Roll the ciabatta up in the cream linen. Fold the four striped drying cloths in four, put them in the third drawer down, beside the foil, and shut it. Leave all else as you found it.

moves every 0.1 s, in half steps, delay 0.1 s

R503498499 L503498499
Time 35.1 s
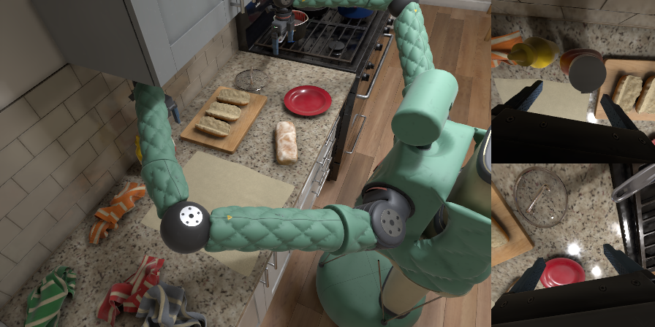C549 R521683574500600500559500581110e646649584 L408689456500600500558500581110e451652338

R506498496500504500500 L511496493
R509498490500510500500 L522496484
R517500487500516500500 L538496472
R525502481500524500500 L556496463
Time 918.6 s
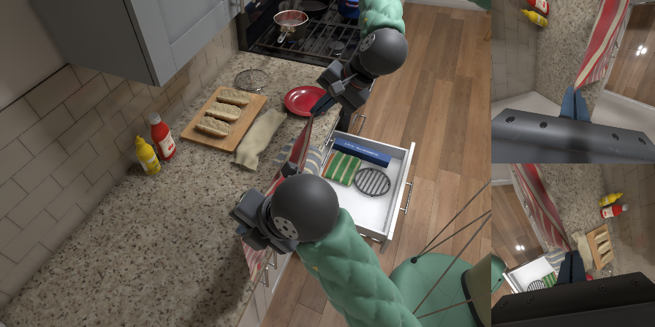C549 R527630404448583519430446546002e592569513 L483630324455584531574554459002e581667248

hold
hold
hold
hold
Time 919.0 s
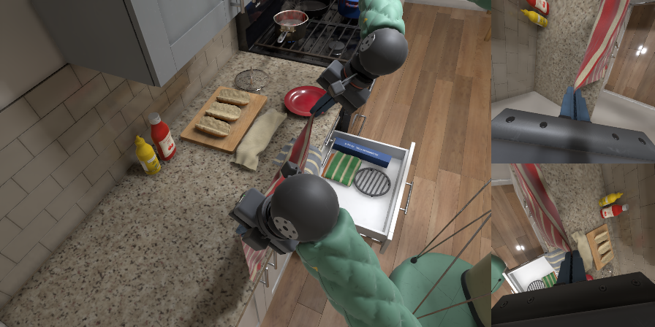C549 R527630404448583519430446546002e592569513 L483630324455584531574554459002e581667248

hold
hold
R506500500499498497500 L506498500499500497500
R511504497499498496500 L509502497
R516508497498498493500 L514508496497500495500e500492494
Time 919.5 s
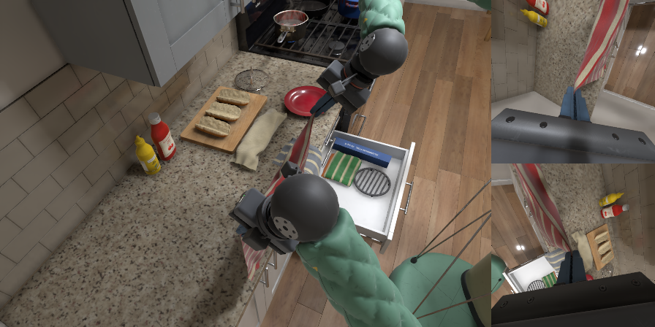C549 R528630404449584518429447546002e592570514 L483631324456585530574553459002e582667247

R519512493494498492500 L519512493494500492500e499484483
R521514492495500490500 L520512492495500490500e500480481
R521514492495498490500 L521512492495500490500e500482481
R516508495496498492500 L517508493496500492500e499480483
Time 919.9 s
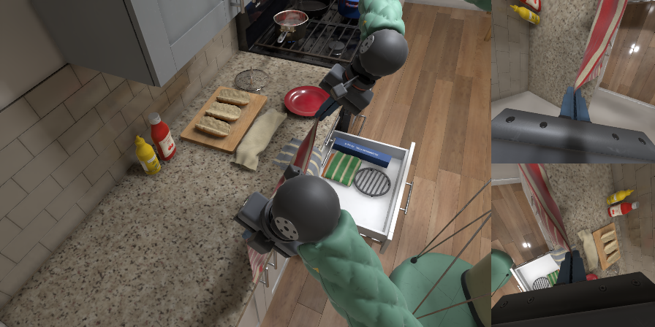C549 R531633402454588515425453547002e592572514 L487634322461588527577547457002e583663242

R513508498497500495500 L511506497497500495500e497484489
R507502498499500497500 L506500500e495488496
hold
hold
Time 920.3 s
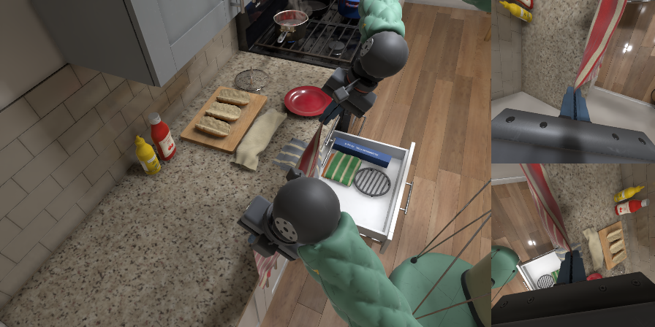C549 R533635401457589513424456547002e592573514 L488636321464590526578544456002e583661239

hold
hold
hold
hold
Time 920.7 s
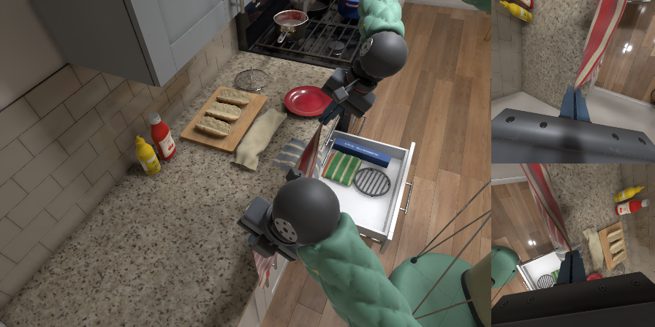C549 R533635401457589513424456547002e592573514 L488635321464590526578544456002e583661239

L503496503
hold
hold
hold
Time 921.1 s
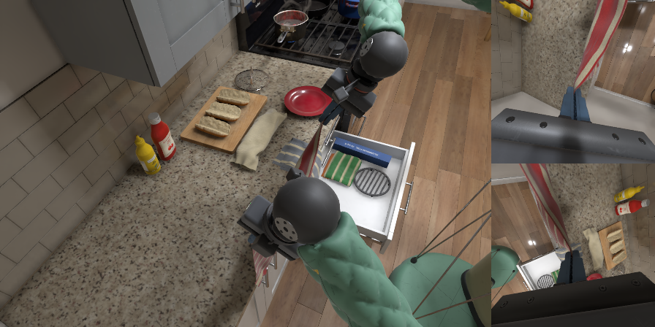C549 R533635401457589513424456547002e592573514 L488635321464590526578544456002e583661239

hold
hold
hold
hold
